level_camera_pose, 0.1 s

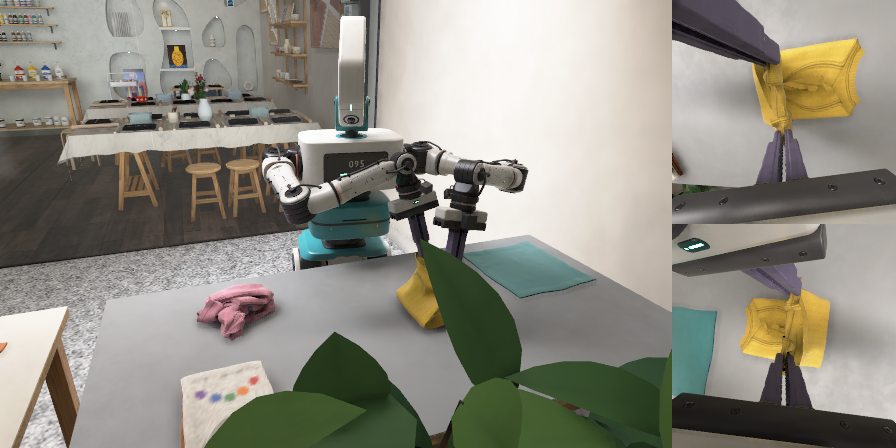R 251 551 1122, 27 95 -13, -92 22 -31, 6. L 297 551 1003, -13 97 -22, 93 19 32, 6. Base. Camera 1478, 0 38 92, 100 0 0
R563638530527595487408522469006 L574638501487597478593519532006 B500500500

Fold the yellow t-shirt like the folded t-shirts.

R571641533531594488408526469004 L583641504485596479592522532000
